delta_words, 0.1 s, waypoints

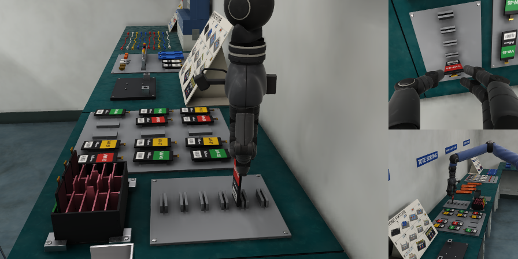R 89 314 621, 2 100 3, 12 -3 99, 37, tips 0 -31 176, 15 31 178, -15 27 177. Camera 416, 0 39 92, 100 0 0

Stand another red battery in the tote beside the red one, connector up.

R left 25 up 8 near 3 tipleft 1 close 14t500503499i500494499m500500500
